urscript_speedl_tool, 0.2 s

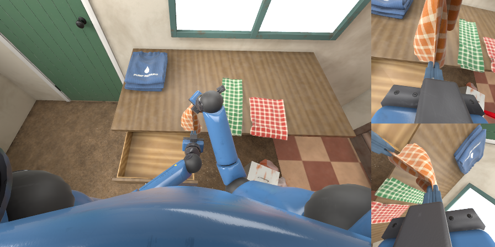R 50 620 438, -15 82 55, -73 -47 49, 3. L 41 762 348, 7 57 82, 100 1 -8, 3. Base. Camera 1714, 0 88 47, 100 0 0

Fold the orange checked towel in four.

speedl(in_tool([0.000, 0.000, 0.000, 0.00, 0.00, 0.00]), a=5) # right
rq_move(251) # right
speedl(in_tool([0.000, 0.000, 0.000, 0.00, 0.00, 0.00]), a=5) # left
rq_move(243) # left
set_base([0.000, 0.000, 0.00])
